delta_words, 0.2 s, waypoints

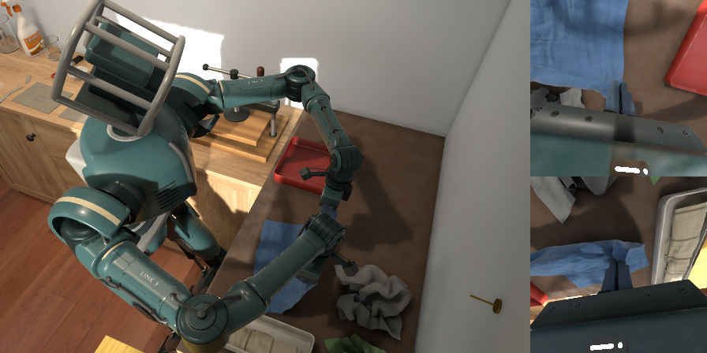R 102 893 470, -13 99 5, -32 0 -95, 3. L 173 893 674, -12 99 5, 33 0 94, 2. Base. Camera 1017, 0 75 66, 100 -1 0

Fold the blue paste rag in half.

R right 15 down 5 near 5 tipnear 1 tipright 1 close 2 L right 15 down 5 near 5 tipaway 1 open 1 B499500500
